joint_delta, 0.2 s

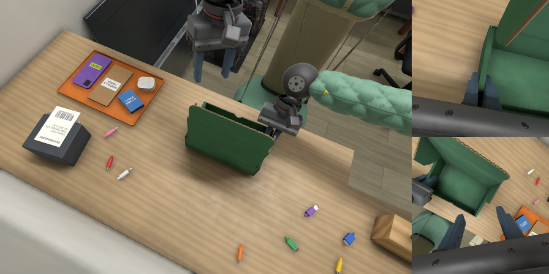R joints 67 43 -58 120 71 -103 16, 708 -145 275, 23 7 -97, 77 -63 13, 56. L joints 81 34 -107 122 38 -82 105, 678 46 51, 54 7 -84, 12 -99 0, 9. Torso joints 739. Base. Camera 1015 1 677, -38 -17 -91, -52 85 6

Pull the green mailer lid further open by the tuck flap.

R557490452467548503421500 L498500499499498504499491 B500500500
